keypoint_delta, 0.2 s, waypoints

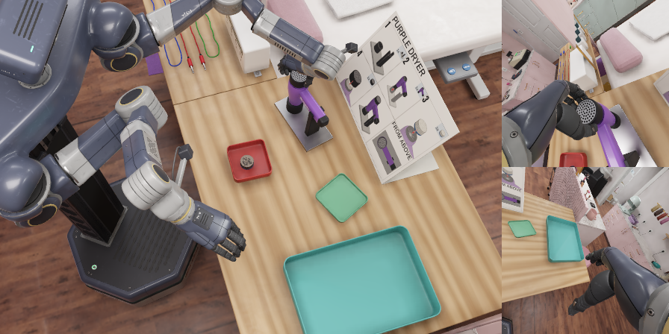R -65 1059 318, 0 100 0, 94 0 -34, 96, tips 15 -12 123, 21 106 124, 4 106 125, -13 107 122, -28 104 102. L 156 1259 855, 0 100 -1, 52 0 -86, 52, tips 16 -13 124, 21 -80 125, 4 -80 125, -12 -73 121, -28 -76 109. Base. Camera 1450, 1 91 41, 100 -1 0

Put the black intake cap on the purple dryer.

R500500500500500500500500500 L500503500490500513507500487t501488499i500508499m500504499r500500500l500500500 B500500500
